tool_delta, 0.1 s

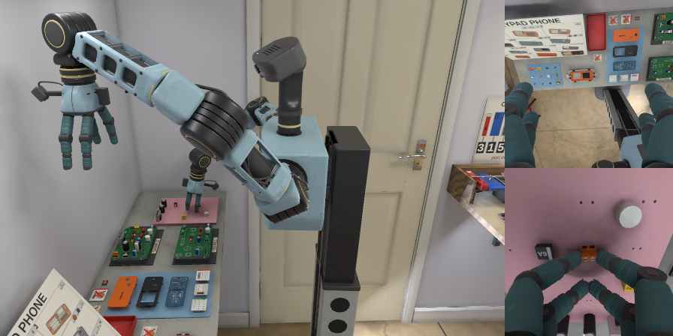R -248 792 1384, -20 98 -1, 2 0 -100, 12, tips 18 -14 131, 19 14 131, -19 6 131, -19 -6 131. L -318 279 719, 0 100 0, 5 0 100, 112, tips 19 66 131, 19 -66 131, -19 -66 131, -19 66 131. Base. Camera 813, 0 41 91, 100 0 0

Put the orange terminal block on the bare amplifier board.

R499500496500500500488t500508497i500488495m500491495r500509495 L500500500500500500500 B500500500
